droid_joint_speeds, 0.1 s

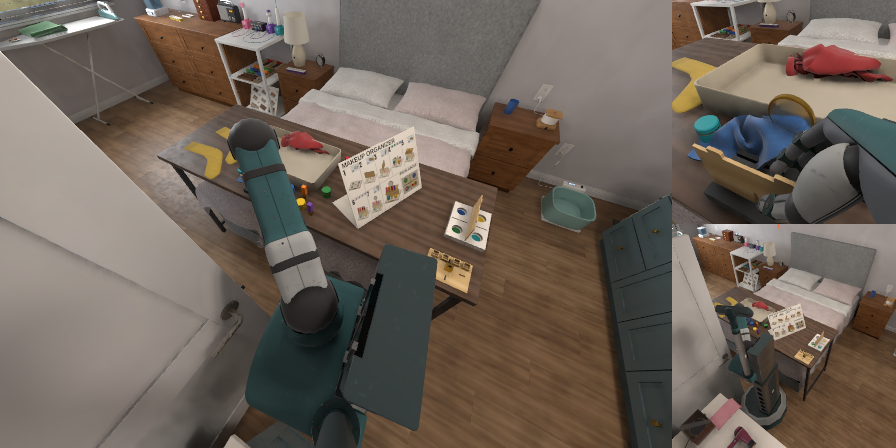R joints 47 53 96 -15 61, 549 -469 917, 64 8 -76, -3 -99 -14, 20, tips 15 29 125, 21 64 125, 5 65 125. Torso joints 707. Base. Head -70 55. Camera -35 105 1648, 20 -54 -82, -94 -34 0

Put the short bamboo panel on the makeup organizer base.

[0.00, 0.00, 0.00, 0.00, 0.00, 0.85, -0.001, 0.062, 0.000, -0.003, -0.051, 0.000, 0.000, -0.050, 0.000, 0.000, 0.000, 0.000, 0.00, 0.00, 0.00]
